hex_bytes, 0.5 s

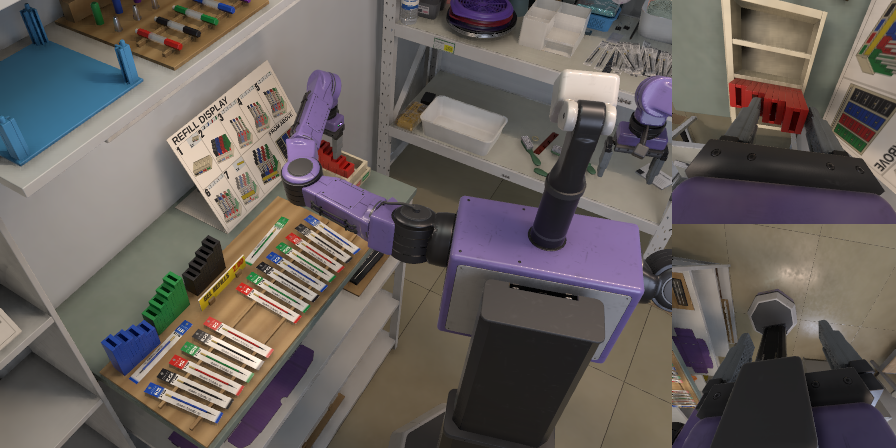R 636 968 1048, 0 100 0, 97 0 -25, 94. L -44 1157 1365, 1 100 0, -83 0 56, 63. Base. Camera 1265, -1 73 68, 100 1 0

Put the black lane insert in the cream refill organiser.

80080080080080080000082D80470880180083954D800800800
